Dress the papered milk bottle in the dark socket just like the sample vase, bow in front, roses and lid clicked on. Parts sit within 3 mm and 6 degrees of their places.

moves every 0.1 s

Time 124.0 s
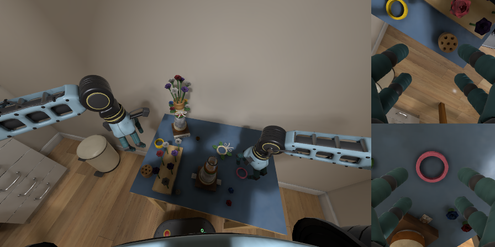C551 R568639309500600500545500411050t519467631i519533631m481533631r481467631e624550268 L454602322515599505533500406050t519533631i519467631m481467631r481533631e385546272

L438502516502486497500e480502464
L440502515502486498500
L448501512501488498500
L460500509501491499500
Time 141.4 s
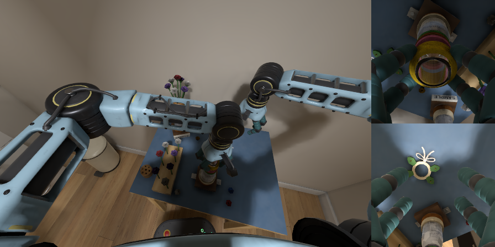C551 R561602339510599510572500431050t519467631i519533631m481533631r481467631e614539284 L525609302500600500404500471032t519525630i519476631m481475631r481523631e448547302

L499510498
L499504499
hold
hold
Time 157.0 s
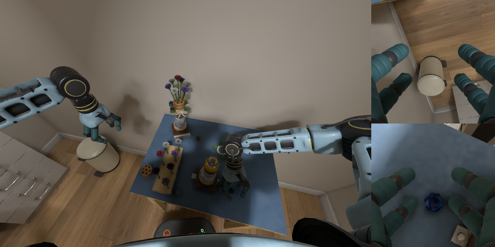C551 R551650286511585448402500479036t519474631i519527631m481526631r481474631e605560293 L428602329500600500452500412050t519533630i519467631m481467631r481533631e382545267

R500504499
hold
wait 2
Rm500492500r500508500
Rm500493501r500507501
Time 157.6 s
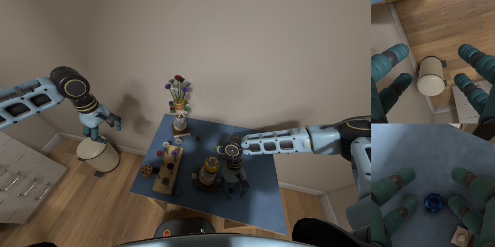C551 R552650286511585448402500479036t519474631i519527631m481525631r481475631e605560293 L428602329500600500452500412050t519533630i519467631m481467631r481533631e382545267

Rm500493501r500507501
Rm500492500r500507500
Rm500491499r500509499
Rm500491499r500509499
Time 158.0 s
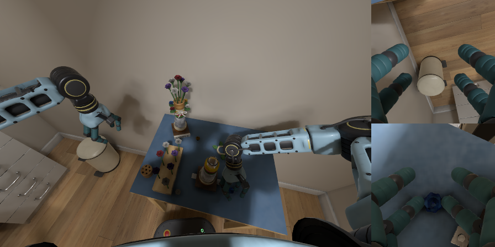C551 R552650286511585448402500479036t519474631i519527631m481517632r481482632e605560293 L428602329500600500452500412050t519533630i519467631m481467631r481533631e382545267

Rm500490498r500510498
hold
hold
R501490500500501500500
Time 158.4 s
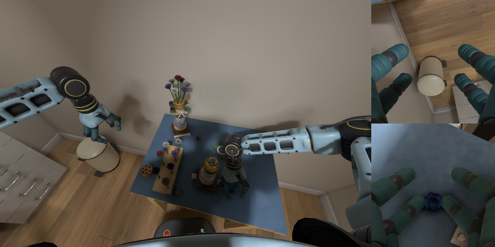C551 R552650286511585448402500479036t519474631i519527631m481516633r481483633e605560293 L428602329500600500452500412050t519533630i519467631m481467631r481533631e382545267

R503482503500502500500
R508480512500506500500
R513486522500511500500
R520489533500517500500
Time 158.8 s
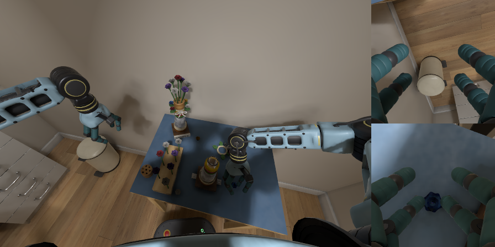C551 R555644292506585448401500488036t519474631i519527631m481516633r481482633e608557291 L428602329500600500452500412050t519533630i519467631m481467631r481533631e382545267

R523491541500520500500
R518492545500522500500
R509494546500522500500
R496497546500523500500
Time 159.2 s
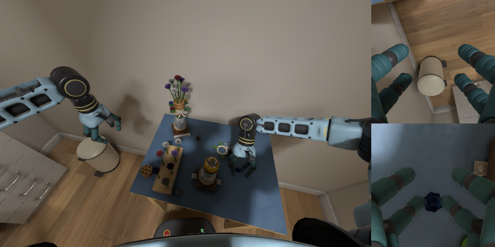C551 R559641308492585447401500515036t519474631i519526631m481516633r481482633e610556289 L428602329500600500452500412050t519533630i519467631m481467631r481533631e382545267

R484500545501523500500
R477502542501521500500e477505521
R475503537501519500500
R477506527501516500500
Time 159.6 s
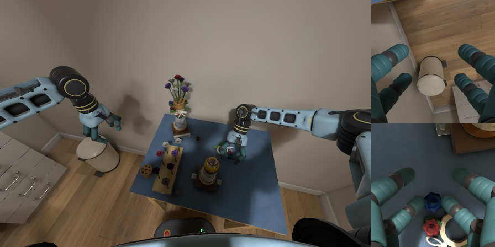C551 R552642323479585451408500540036t519474631i519526631m481516633r481482633e604557295 L428602329500600500452500412050t519533630i519467631m481467631r481533631e382545267

R480509515501513500500
R487507505
R494503501
hold
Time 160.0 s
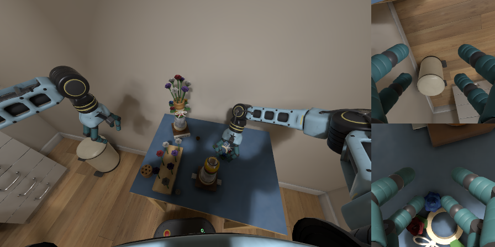C551 R548644326475585453412500548036t519474631i519526631m481516633r481482633e600559297 L428602329500600500452500412050t519533630i519467631m481467631r481533631e382545267

R500500499
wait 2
R501503499
R501505499
R501507499
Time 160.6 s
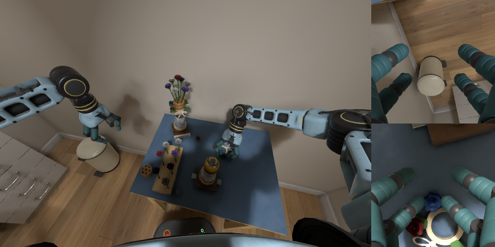C551 R548645326475585453412500547036t519474631i519526631m481516633r481482633e600560297 L428602329500600500452500412050t519533630i519467631m481467631r481533631e382545267

R501506499
hold
hold
hold
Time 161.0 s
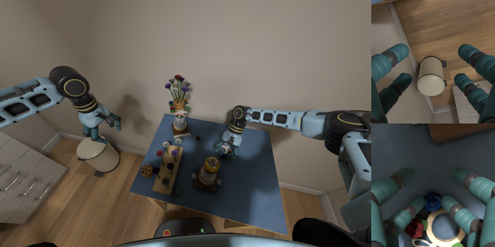C551 R548647326475585453412500547036t519474631i519526631m481516633r481482633e600560297 L428602329500600500452500412050t519533630i519467631m481467631r481533631e382545267

Rm500493498r500507498
Rm500498499r500502499
Rt500499500i500501500m500501500r500499500
Rt500496500i500504500m500503500r500497500
Rt500494500i500506500m500505500r500495500
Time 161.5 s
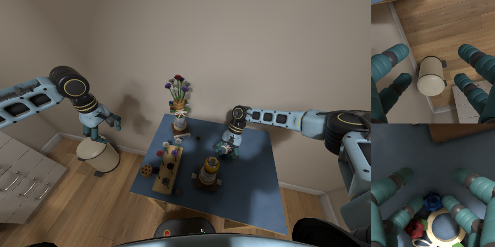C551 R548647326475585454412500547040t519472631i519528631m481518633r481480633e600560297 L428602329500600500452500412050t519533630i519467631m481467631r481533631e382545267

Rt500496500i500504500m500515498r500487498
Rt500501500i500499500m500511498r500490498
Rm500507498r500494498
Rm500501499r500499499
hold
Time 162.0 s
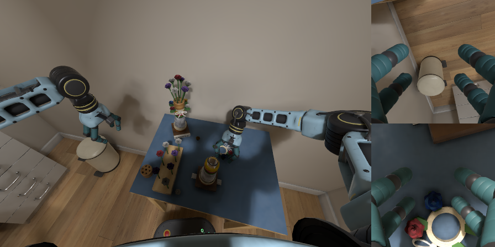C551 R548647326475585454412500547041t519472631i519529631m481529631r481471631e600560297 L428602329500600500452500412050t519533630i519467631m481467631r481533631e382545267

Rr500501500
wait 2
R500488499 Lt500496500i500505500m500505500r500495500
R500478499500498500500
R501476500500494500500 Lt500495500i500505500m500505500r500495500
R501482500500489500500 Lt500496500i500504500m500504500r500496500
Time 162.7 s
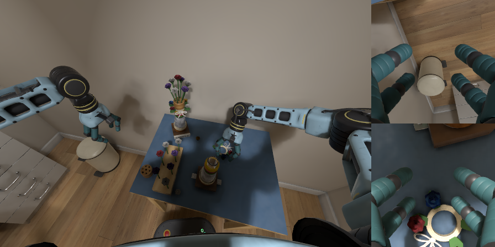C551 R548641326476585453411500545041t519472631i519529631m481529631r481471631e601558297 L428602329500600500452500412042t519529631i519471631m481471631r481529631e382545267

R501487502501484500500 Li500505499m500504499r500495499
R501489502501480500500 Li500502500m500502500r500498500
R502489502501477500500 Lt500497500i500506499m500506499r500494499
R502489502501476500500 Lt500501500i500499500m500499500r500500501
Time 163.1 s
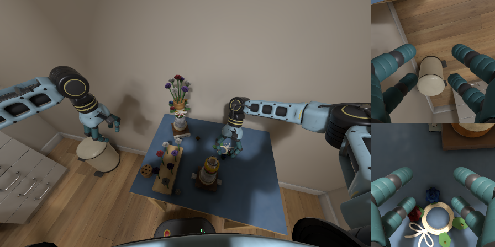C551 R549637327487586450403499524041t519472631i519529631m481529631r481471631e598556299 L428602329500600500452500412035t519526631i519475631m481475631r481525631e382545267

R502489501501476500500 Lt500500501m500499501
R502488501501476500500 Lm500498501
R502488502501477500500
R502488502501477500500 Lr500501500
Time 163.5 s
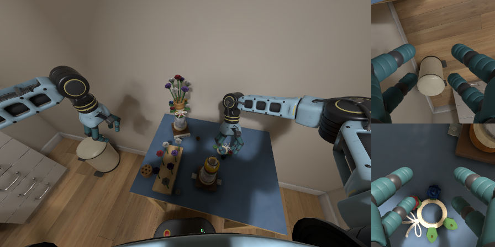C551 R550633327502586449400499495041t519472631i519529631m481529631r481471631e594554302 L428602329500600500452500412036t519526631i519474630m481474631r481525631e382545267

R502489501501477500500 Li500500501
R502489501501476500500
R502489501501476500500
R502488501501476500500
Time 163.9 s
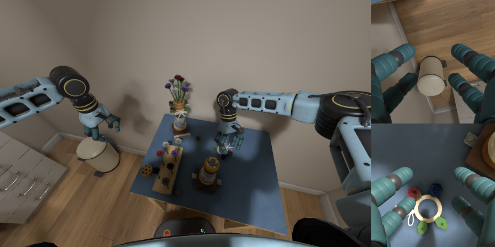C551 R551629328516587453406499466041t519472631i519529631m481529631r481471631e592552303 L428602329500600500452500412036t519526632i519474631m481474631r481526631e382545267

R502488501501477500500
R503489501501477500500
R503489501501477500500
R503489501501477500500
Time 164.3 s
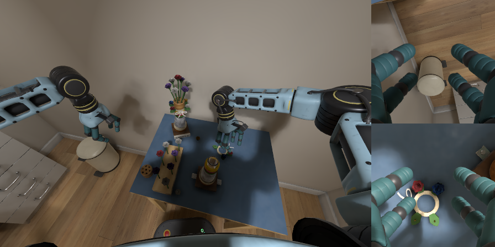C551 R552625329528587461419499441041t519472631i519529631m481529631r481471631e590549304 L428602329500600500452500412036t519526632i519474631m481474631r481526631e382545267

R502489501501476501500
R502488501501476501500e499488500
R503488501500476501500
R503488501500477501500
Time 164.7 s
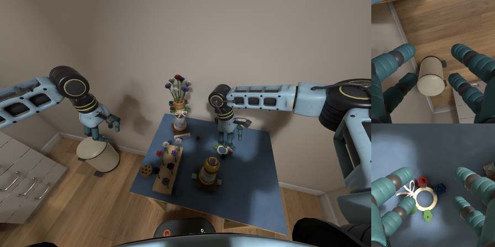C551 R553621330538588471440499420041t519472631i519529631m481529631r481471631e590545304 L428602329500600500452500412036t519526632i519474631m481474631r481526631e382545267

R503489501500477501500
R503489500500477501500
R503489500500477501500
R503489501500477501500 L503500500500499500500
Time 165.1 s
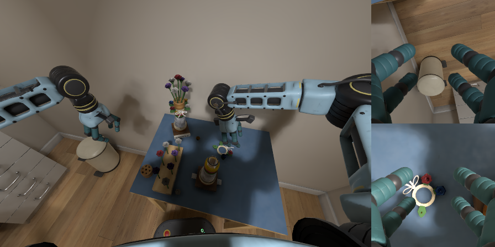C551 R554617331543589483466499406041t519472631i519529631m481529631r481471631e592542303 L428602329500600500452500412036t519526632i519474631m481474631r481526631e382545267

R503489501500477501500 L515502503499495498500
R504488501500476501500 L531506508499489496500
R504489501500476501500 L547509513498484494500
R504489501500477501500 L558510515498481493500e525504536
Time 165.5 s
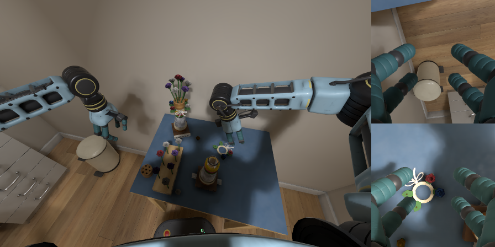C551 R555613332545589496494499400041t519472631i519529631m481529631r481471631e595539302 L437604332504600499462500407036t519526632i519474631m481474631r481526631e386546273

R504489501500477501500 L564509513499479492500e527502534
R504489500500477501500 L566507510500478492500
R503488500501477501500 L567504506501478491500
R503488500501477501500 L567502503502479491500
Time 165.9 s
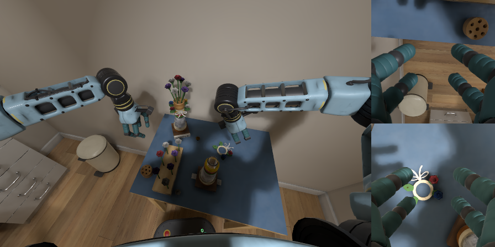C551 R556610333543590509523499403041t519472631i519529631m481529631r481471631e599537298 L459607336513599499487501401036t519526632i519474631m481474631r481526631e396548284

R503488501500477501500 L567501502502479491500
R504489501500477501500 L567502501502478491500
R504489501500477501500e514493487 L568502501502478491500e533504522
R504489501500476501500 L568501501503478491500
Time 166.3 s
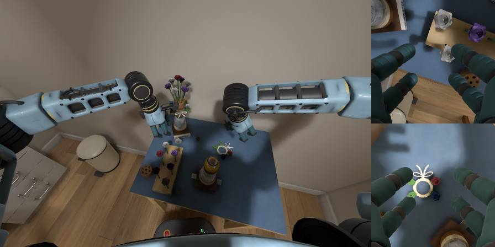C551 R557606334538590521550500413041t519472631i519529631m481529631r481471631e604535294 L483608337522597506514503401036t519526632i519474631m481474631r481526631e407550292

R503489500499476501500 L568501501503478491500
R503488501499476501500 L567501501503479491500
R503489501499477500500 L565502501502479491500
R503488502499477500500 L562504502503479491500e544504513
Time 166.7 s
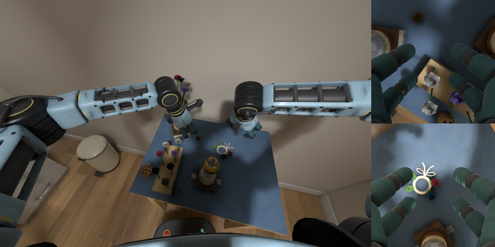C551 R558602335529591530573499432041t519472631i519529631m481529631r481471631e610534288 L507608338529595515539502408036t519526632i519474631m481474631r481526631e421552299

R503488501499477500500 L552510507503479491500
R503488501499477501500 L540518512504479492500
R503488501499477501500 L522529520505479492500
R503489501499477500500 L508539526506479493500
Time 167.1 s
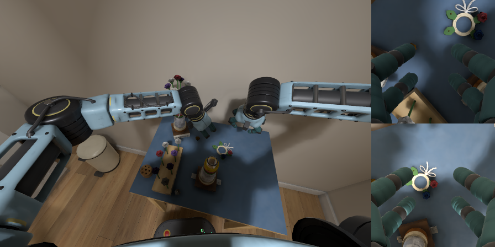C551 R559598336519591536589499455041t519472631i519529631m481529631r481471631e615534282 L523614343532591526562501421036t519526632i519474631m481474631r481526631e434555302

R502488501499476500500 L497546532507479493500
R502488502499476500500 L492550534507479494500
R503489502499476501500 L492544531506482495500e513524495
R503489502499477501500 L492535524505486496500e512518496
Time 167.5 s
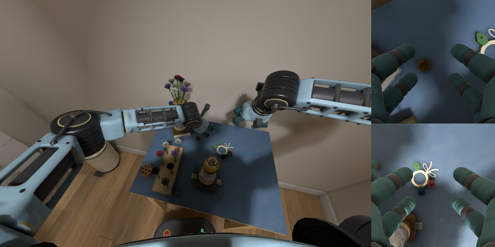C551 R560594337508592538599499483041t519472631i519529631m481529631r481471631e620536275 L522631355530587539579500439036t519526632i519474631m481474631r481526631e438565300

R503488501499477500500 L495521514504491497500
R503488501500477500500
R503488501500477500500
R503489502499477501500
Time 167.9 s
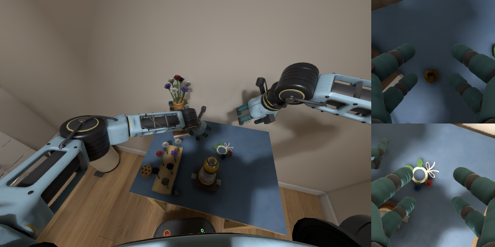C551 R561590338496592538599499511041t519472631i519529631m481529631r481471631e623538269 L521636359529585544584500445036t519526632i519474631m481474631r481526631e440568299

R502490502499480500500
R501492501499485500500
R500495500500491500500
hold
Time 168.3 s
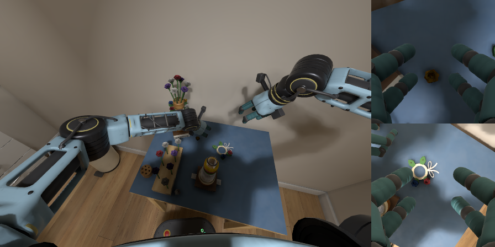C551 R561587339488593536595500531041t519472631i519529631m481529631r481471631e624539267 L521636359529585545584500445036t519526632i519474631m481474631r481526631e440568299

hold
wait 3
L498499499
R498499499
hold
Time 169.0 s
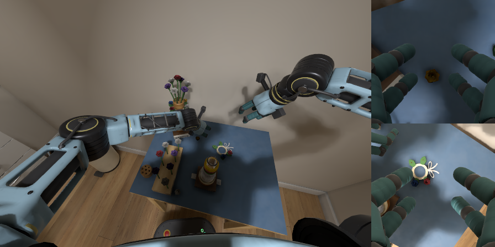C551 R561587339488593536595500532041t519472631i519529631m481529631r481471631e624539267 L520636359529585545584500445036t519526632i519474631m481474631r481526631e439567299

hold
hold
L498511499
R499499498 L497522498
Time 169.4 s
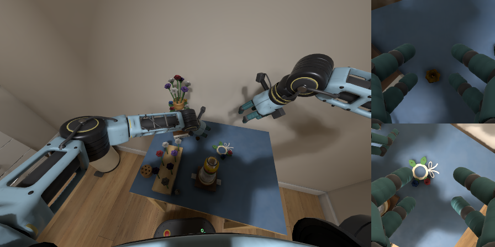C551 R561587339488593536595500532041t519472631i519529631m481529631r481471631e624539267 L520638359529585545584500446036t519526632i519474631m481474631r481526631e440568299

L498530497
L498530497
L499524498
L499517499
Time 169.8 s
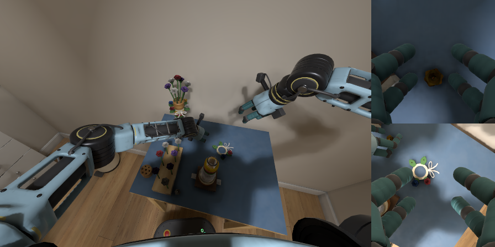C551 R561587339488593536595500532041t519472631i519529631m481529631r481471631e624539267 L520648358529585544584500445036t519526632i519474631m481474631r481526631e442574297

L499509499
hold
hold
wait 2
Lm500506501r500494501
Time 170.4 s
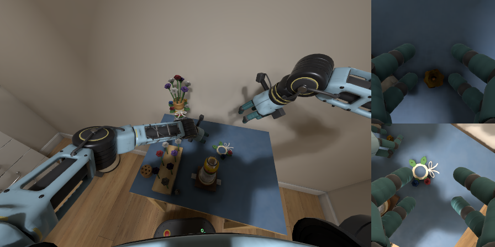C551 R561587339488593536595500532041t519472631i519529631m481529631r481471631e624539267 L520650358529585545584500445036t519526632i519474631m481474631r481526631e443575297

Lr500493501
Lm500507501r500493501
Lm500508500r500491500
Lm500509499r500491499
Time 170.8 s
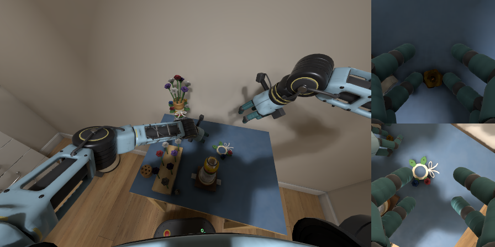C551 R561587339488593536595500532041t519472631i519529631m481529631r481471631e624539267 L520650358529585545584500445036t519526632i519474631m481481632r481519633e443575297

Lm500510498r500490498
Lm500510498r500489497
hold
hold
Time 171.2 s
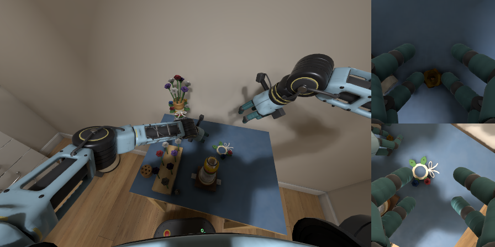C551 R561587339488593536595500532041t519472631i519529631m481529631r481471631e624539267 L520650358529585545584500445036t519526632i519474631m481482633r481518633e443575297

L501490498500501500500m500510497e500491504
L503482497500502500500e498489505
L510481493500506500500
L518488488500510501500
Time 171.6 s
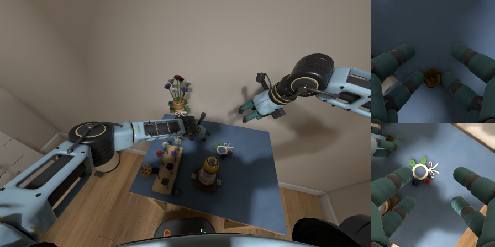C551 R561587339488593536595500532041t519472631i519529631m481529631r481471631e624539267 L522645357531585543581500442036t519526632i519474631m481482633r481517633e442572298

L528492483500516500500
L535494479500520500500
L538495477500522500500
L538498477500521500500
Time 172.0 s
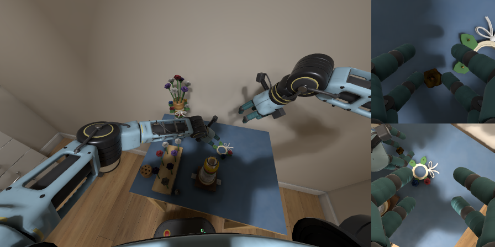C551 R561587339488593536595500532041t519472631i519529631m481529631r481471631e624539267 L535643350539585535565501424036t519526632i519474631m481482633r481517633e447572298

L532500480500518500500e522501497
L524502484500514499500e518502497
L514502490500509499500e512501498
hold
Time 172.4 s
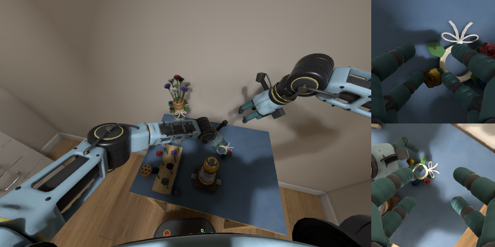C551 R561587339488593536595500532041t519472631i519529631m481529631r481471631e623539267 L543644345545585528552500415036t519526632i519474631m481482633r481517633e453572297

hold
hold
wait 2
L498502498
L497504498
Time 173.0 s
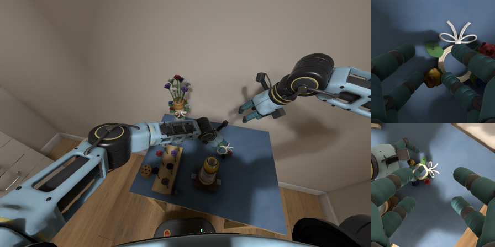C551 R561587339488593536595500532041t519472631i519529631m481529631r481471631e624539267 L543645345545585528552500415036t519526632i519474631m481482633r481517633e454572297

L497506498
L497505498
L499503499
L499501499
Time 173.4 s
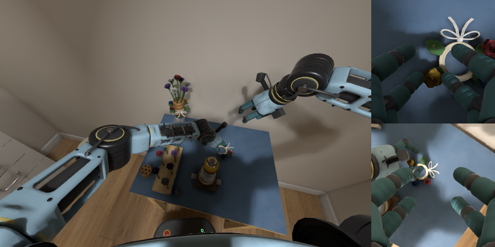C551 R561587339488593536595500532041t519472631i519529631m481529631r481471631e624539267 L543647345545585528552500415036t519526632i519474631m481482633r481517633e454573296

hold
hold
Lm500508498r500492498
Lm500503499r500497499
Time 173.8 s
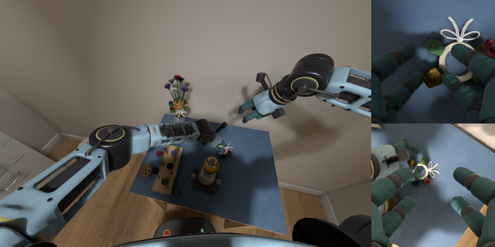C551 R561587339488593536595500532041t519472631i519529631m481529631r481471631e624539267 L543647345545585528552500415036t519526632i519474631m481482633r481518633e454573296

Lt500501500i500499500m500499500r500501500
Lt500504500i500496500m500497500r500503500
Lt500506500i500494500m500495500r500505500
Lt500503500i500496500m500487498r500513498
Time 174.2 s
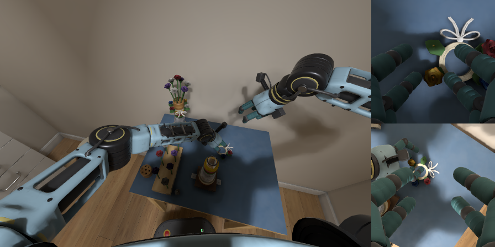C551 R561587339488593536595500532041t519472631i519529631m481529631r481471631e624539267 L543647345545585528552500415044t519530632i519470631m481478633r481522633e454573296

Lt500499500i500501500m500491498r500509498
Li500502500m500495498
Lr500501499
hold
Lm500501500r500499500
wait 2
R493493498499505500500t500503499i500496499m500496499r500504499e496491507 L498487498
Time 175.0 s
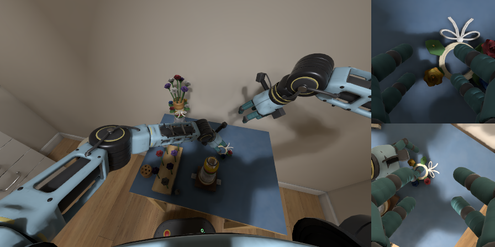C551 R561587339488593536595500532041t519472631i519529631m481529631r481471631e624539267 L543647345545585528552500415041t519529632i519471631m481472631r481528631e454573296

R487487497498511499500t500508498i500488497m500488497r500512497 L495476497500499501500
R480481495498517499500t500503499i500495499m500496499r500505499 L485469494499497501500
R476481492497521499500t500499501i500501501m500501501r500499501 L474469491499494501500
R474486488497522500500 L463467486498492502500
